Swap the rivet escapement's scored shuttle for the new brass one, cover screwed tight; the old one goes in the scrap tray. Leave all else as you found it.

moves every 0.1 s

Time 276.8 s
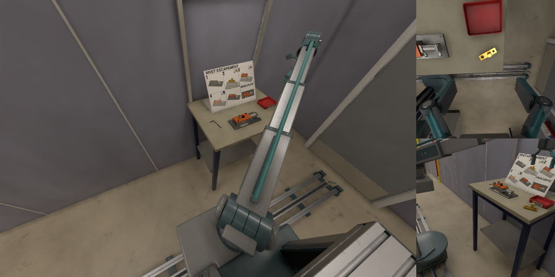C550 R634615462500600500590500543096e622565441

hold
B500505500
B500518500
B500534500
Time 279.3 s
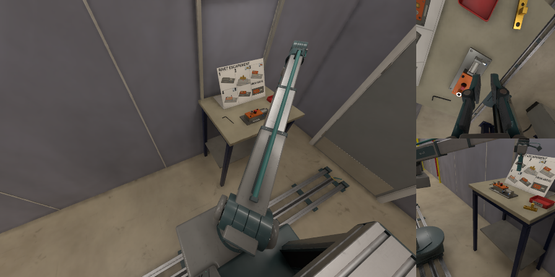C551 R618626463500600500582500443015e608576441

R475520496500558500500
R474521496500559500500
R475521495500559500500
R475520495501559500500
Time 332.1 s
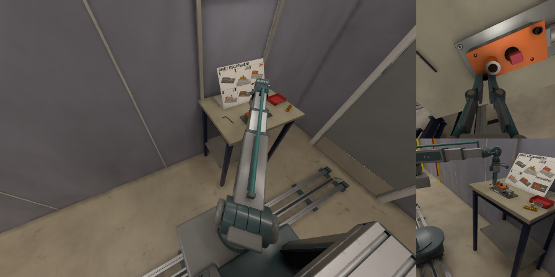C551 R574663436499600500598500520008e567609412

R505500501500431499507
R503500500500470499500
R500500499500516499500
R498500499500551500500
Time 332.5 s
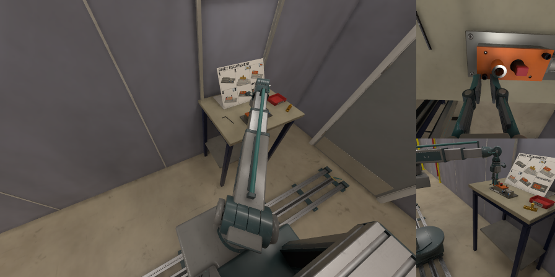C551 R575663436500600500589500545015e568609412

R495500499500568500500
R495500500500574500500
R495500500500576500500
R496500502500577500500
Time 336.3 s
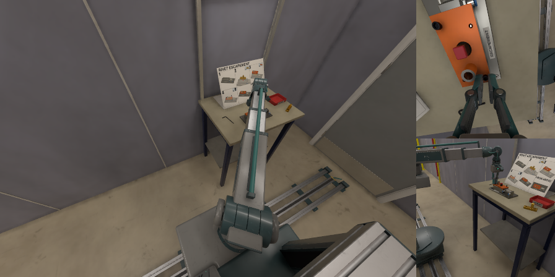C551 R572663437500600500524500403009e565609413

R500500499500476500500
R500500497500453500500
R501500497500434500500
R502500497500427500500
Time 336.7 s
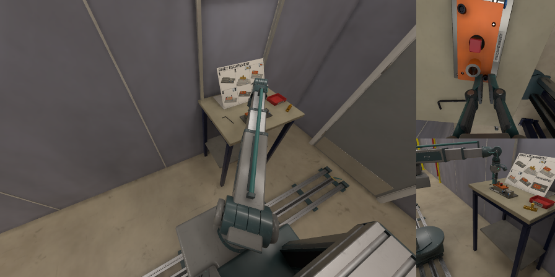C551 R572663437500600500567500426009e565609412

R503500497500425500500
R504500498500424500500
R504501499500424500500
R504501499499424500500
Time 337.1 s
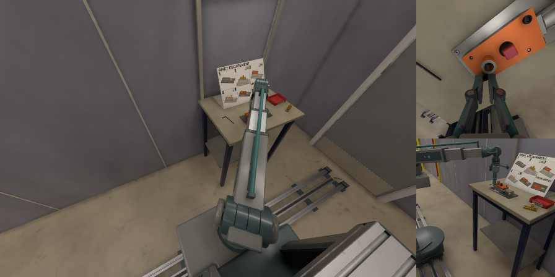C551 R573663436500600501600500499009e567609412

R504501500499424500500
R504501501500431500506
R502501500500470500500
R500501499500515500500
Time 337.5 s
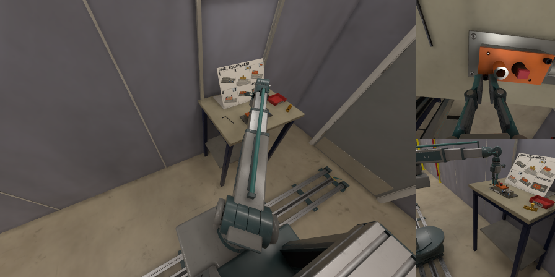C551 R574663436499600500582500557010e568609412

R497500499500551500500
R496500499500568500500
R495500500500575500500
R495500501499576500500
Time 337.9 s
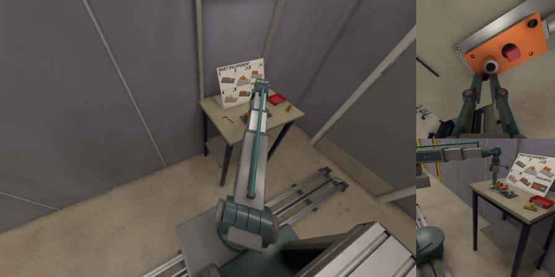C551 R573663436500600500599500488015e567609412

R495500502499577500500
R496500502500577500500
R497500503500577500500
R498500503500573500492
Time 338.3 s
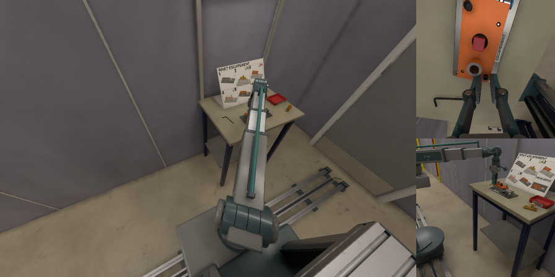C551 R572663437500600500557500418015e566609412

R499500503500553500500
R499500502500525500500
R500500499500488500500
R501500498500457500500
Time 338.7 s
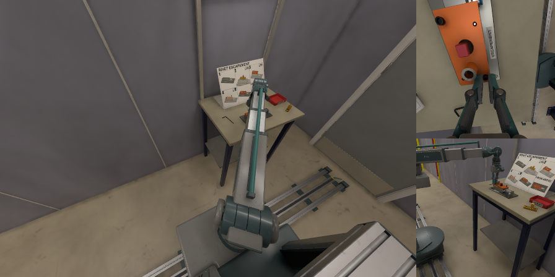C551 R572663437500600500537500407009e565609413

R502500497500437500500
R503500497500428500497
R504500498500425500500
R504500498500424500500
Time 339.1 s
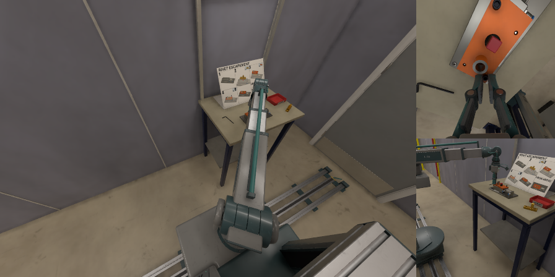C551 R573663436500600500591500459009e566609412

R505500499500424500500
R505500500500424500500
R505500501500424500500
R504500502500431500506
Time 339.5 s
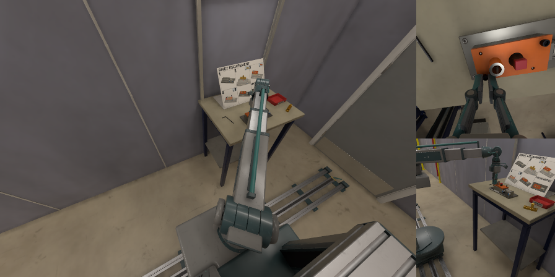C551 R574663436500600500592500540009e568609412

R502500501500470500500
R499500500500516500500
R497500499500551500500
R495500499500568500500
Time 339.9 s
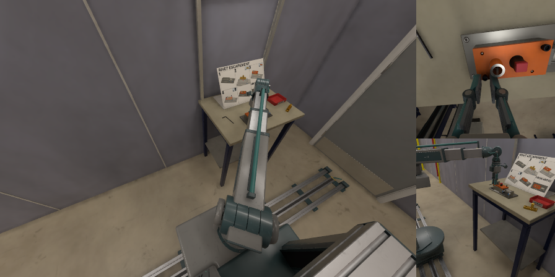C551 R574663436500600500596500528015e568609412

R495500499500574500500
R495500500500576500500
R496500501500577500500
R496500503500577500500
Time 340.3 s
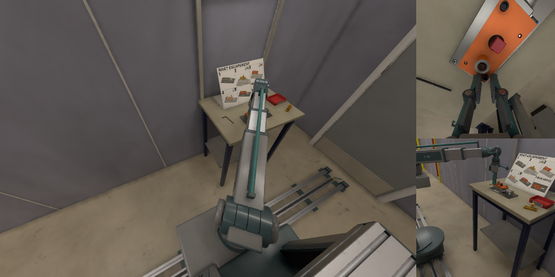C551 R573663436500600500585500448015e566609412

R497500504500577500500
R497500504500573500493
R499500503500553500500
R499500501500525500500
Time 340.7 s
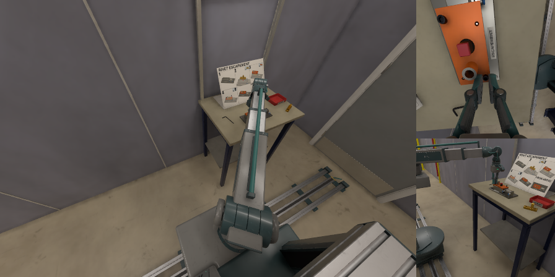C551 R572663437500600500530500405009e565609413

R500500500500488500500
R501500498500457500497
R502500497500437500500
R503500497500428500500
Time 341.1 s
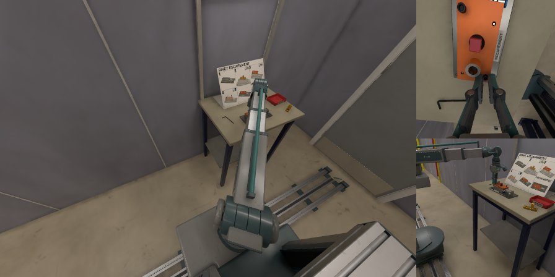C551 R572663436500600500567500426008e565609413

R504500498500425500500
R504500498500424500500
R505500499500424500500
R505500500500424500500
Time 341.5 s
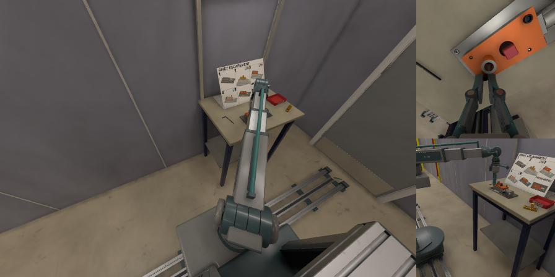C551 R573663436500600500600500500008e567609412

R505500501500424500500
R504500502500431500507
R502500501500470500500
R499500500500516500500
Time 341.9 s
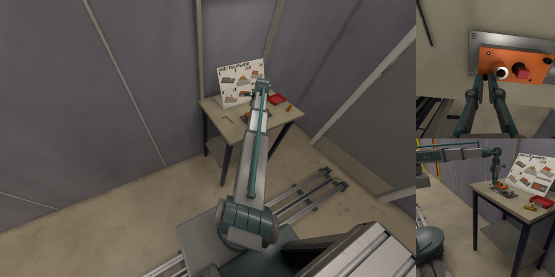C551 R575663436499600500583501556010e568609412

R497500499500551499500
R496500499500568500500
R495500499500574500500
R495500500500576500500
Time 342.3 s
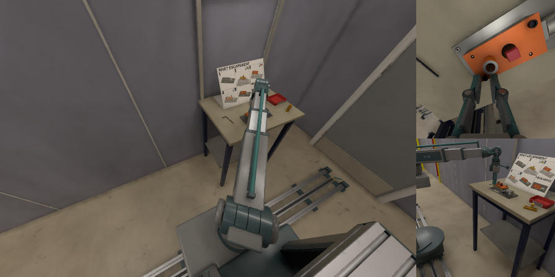C551 R573663436500600500599500488016e567609412

R495500502500577500500
R496500503500577500500
R497500504500577500500
R498500504500573500492
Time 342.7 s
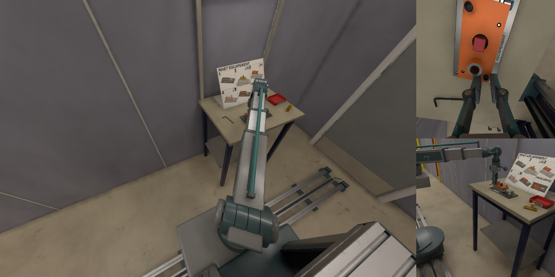C551 R572663437500600500557500418016e566609413

R499500503500553500500
R499500501500526500500
R500500499500489500500
R501500498500459500500
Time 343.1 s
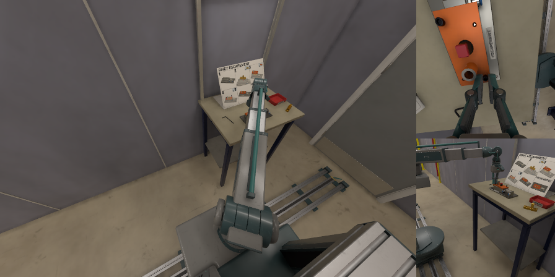C551 R572663437500600500536500407009e565609413

R502500497500440501500
R503500497500431501497
R503500497500429500500
R504500498500428500500
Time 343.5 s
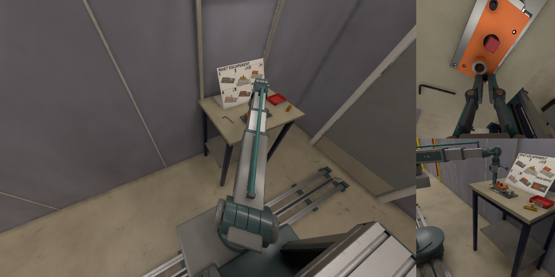C551 R573663436500600500589500455009e566609412

R504500499500428500500
R504500500500427500500
R504499501500427500500
R504498501500431500500
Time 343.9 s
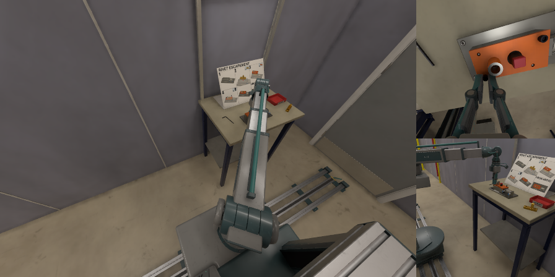C551 R574663436499600500595501533008e567609412

R503498501500450500500
R502498501500471500500
hold
hold
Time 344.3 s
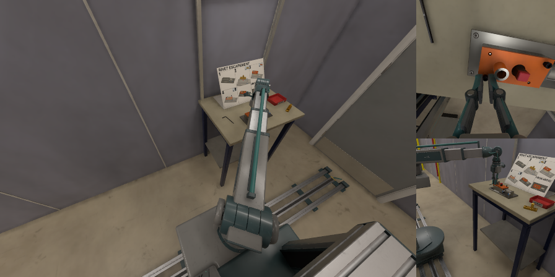C550 R577660437499600500578501563008e571606413

hold
hold
R500498500501522499507
R498498501500544499500
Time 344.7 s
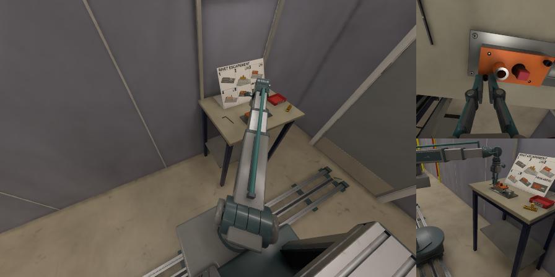C550 R577660437500600500584500555009e571606413

R497499501500562500500
R496499501500570500500
R496501501500573500500
R496501501500575500500
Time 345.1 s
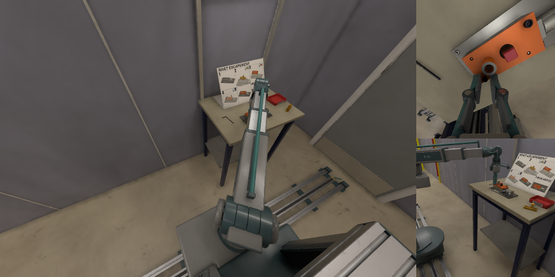C551 R573663437500600500598500482016e567608413

R496501501500575500500
R496501501500575500500
R496501501500573500500
R497500501500567500492
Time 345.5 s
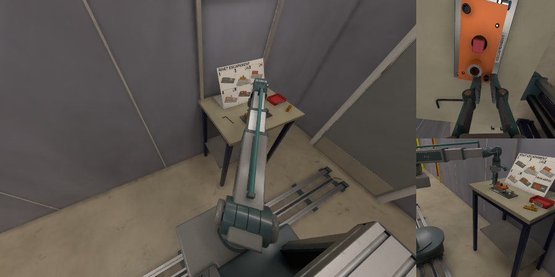C551 R572663437500600500555500416016e566609413

R498500501500547500500
R499500500500522500500
R500500499500489500500
R501500498500461500500
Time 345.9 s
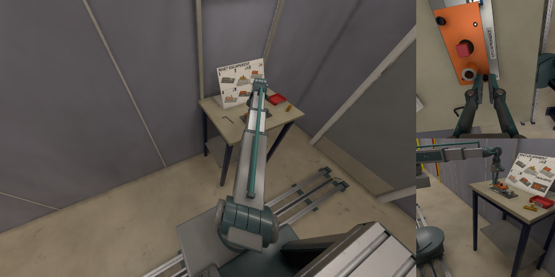C551 R572663437500600500537500407009e565609413

R502500497500441500500
R502500497500432500497
R503500497500429500500
R504500498500428500500
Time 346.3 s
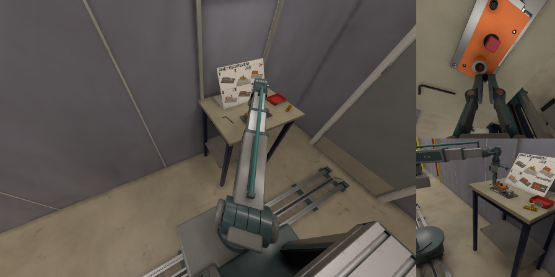C551 R573663436500600500589500455009e566609412

R504500499500428500500
R505500500500427500500
R505499501500427500500
R504498501500431500500
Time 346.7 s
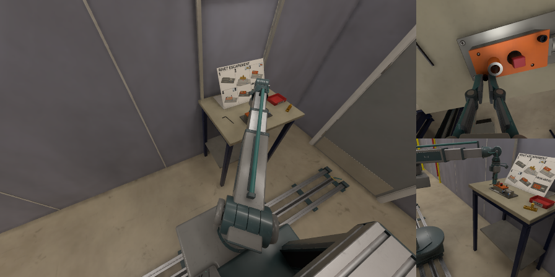C551 R574663436500600500597500523009e567609412

R503498501500450500500
R502499501500471500500
hold
R500500500
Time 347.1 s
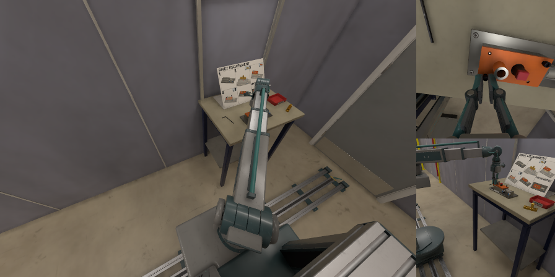C551 R575662436500600500578500563009e568608412

hold
hold
R500501500
R500502500500500500506
hold
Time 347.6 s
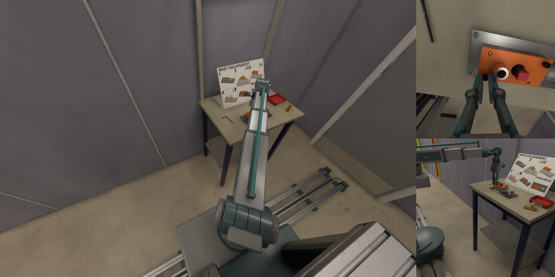C551 R575663436500600500578500563009e568608412

hold
hold
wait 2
R500498500
R500488500
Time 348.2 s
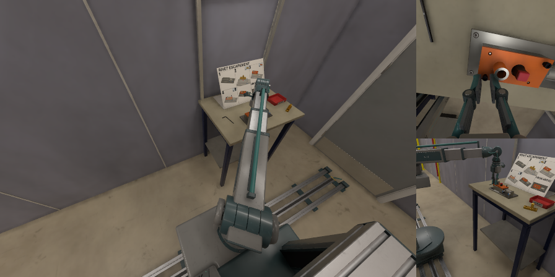C551 R575662436500600500578500563015e568609412

R500477500500499500500
R502474502500491500500
R504477505500481500500
R506485510500467500500
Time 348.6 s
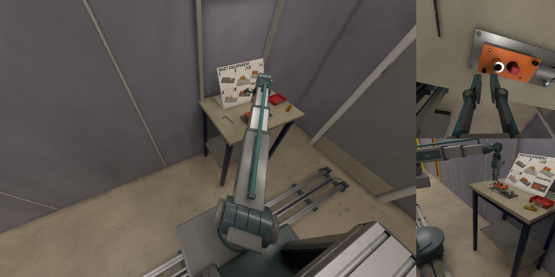C551 R575655437500600500570500572015e568603413

R508493513500456500540
R509498515500449500540
R510500516500446500540
R510500516500444500540
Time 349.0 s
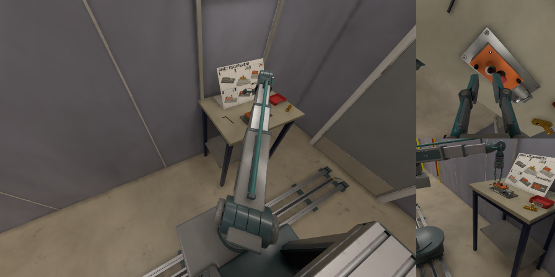C551 R578654442500600500522500598030e571601417

R510500515500445500540
R510503514500448500532
R509507512500455500500
R506515509500468500500
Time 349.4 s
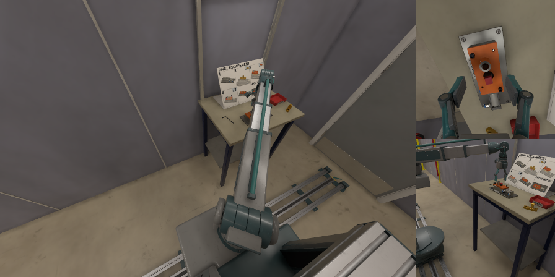C551 R581655446500600500467500595069e574601422

R503523505500481500500
R501528502
R500528501501496500484
R500521500
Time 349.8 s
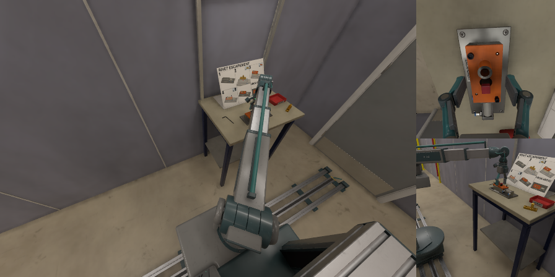C551 R581664447500600500456500590065e574608424

R500511500
hold
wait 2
R500503500500500500493
R500501500500500500504
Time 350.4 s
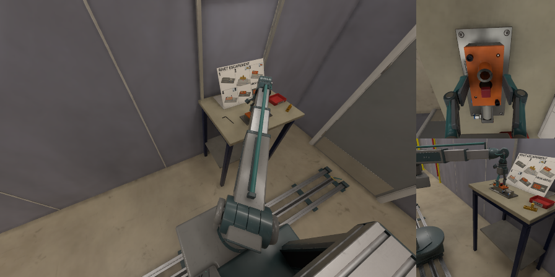C551 R582665447500600500456500590058e574610423

R500500500
R500498500
R500496500
hold
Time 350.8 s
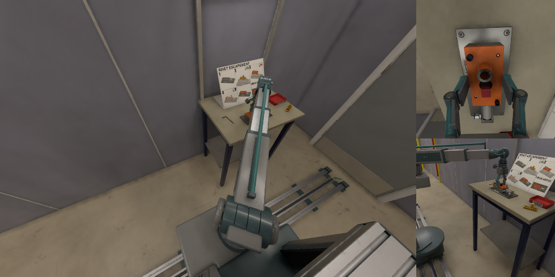C551 R581664447500600500456500590058e574610423

R500496500
hold
hold
hold
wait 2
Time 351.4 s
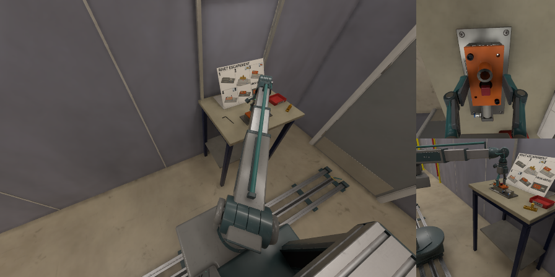C551 R581664447500600500456500590058e574609423

R500492500
R500484499
R498473494
R494467485
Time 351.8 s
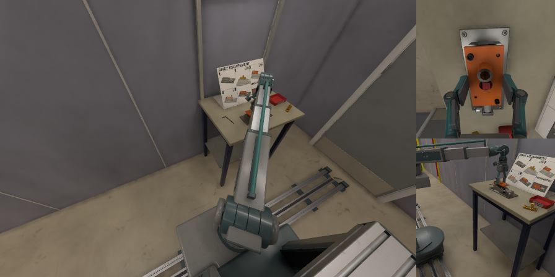C551 R581658446500600500456500590058e574606423

R485473467
R476484450
R470494437
R469499433
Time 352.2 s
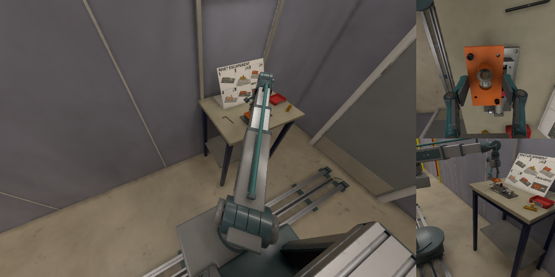C551 R574653431500600501456499590058e568600410

R472507439
R476517450
R484531468
R491541483
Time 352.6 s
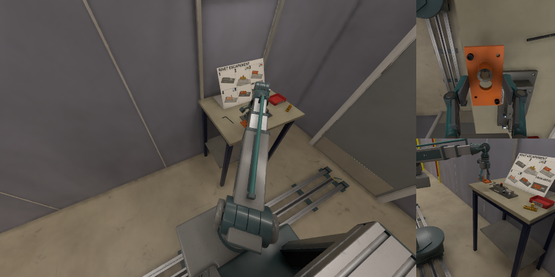C551 R567657417500600500456499590058e561605392

R497544494
R499540498
R500527499
R500514500
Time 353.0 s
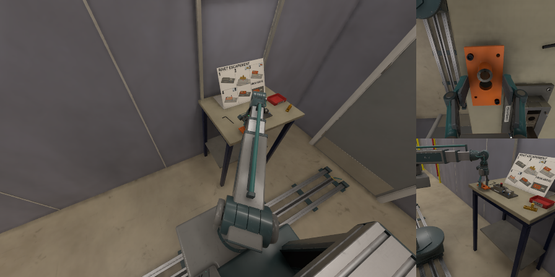C551 R566671415499600500456500590058e560615391

hold
R500501500
hold
hold
R500504500
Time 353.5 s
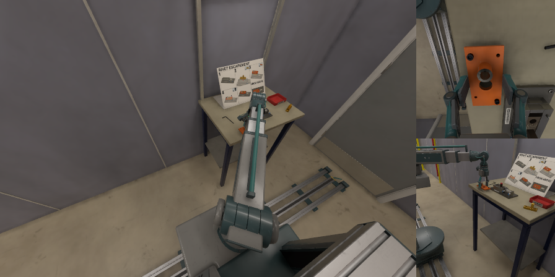C551 R567672415500600500456500590058e560617391

R500508500
R500509500
R500507500
hold
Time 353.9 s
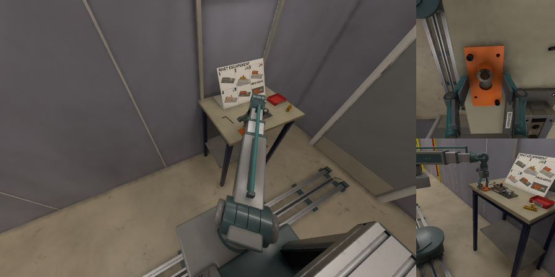C551 R567675415500600500456500590058e560619391

R500502499500500500511
hold
hold
hold
